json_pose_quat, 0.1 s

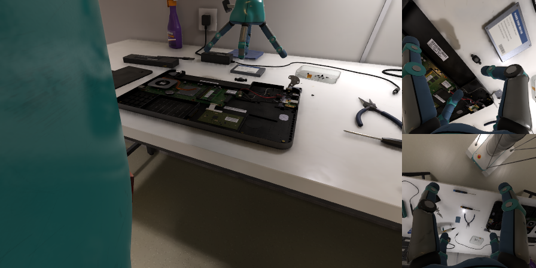R 418 22 316, 0 0 -100, 0 100 0, 126, tips 0 -73 123, 72 0 123, 0 72 123, -72 0 123. L 484 492 74, 0 0 -100, 73 69 0, 47, tips 0 36 117, 96 0 109, 0 -24 111, -96 0 109. Camera 122 77 210, 41 71 -57, 87 -50 0
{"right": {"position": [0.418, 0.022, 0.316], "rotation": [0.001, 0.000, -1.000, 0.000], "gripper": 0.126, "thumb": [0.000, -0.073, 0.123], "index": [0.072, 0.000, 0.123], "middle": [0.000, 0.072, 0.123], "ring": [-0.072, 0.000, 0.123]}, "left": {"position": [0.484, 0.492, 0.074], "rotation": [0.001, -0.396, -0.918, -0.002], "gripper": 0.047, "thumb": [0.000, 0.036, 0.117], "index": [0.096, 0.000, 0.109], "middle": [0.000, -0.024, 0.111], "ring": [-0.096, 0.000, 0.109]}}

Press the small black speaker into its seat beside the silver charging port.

{"right": {"rotation": [0.000, 0.000, -1.000, -0.001]}, "left": {"position": [0.491, 0.500, 0.071], "rotation": [0.001, -0.386, -0.923, -0.006], "gripper": 0.033, "thumb": [0.000, 0.025, 0.112], "index": [0.095, 0.000, 0.109], "middle": [0.000, -0.020, 0.111]}}
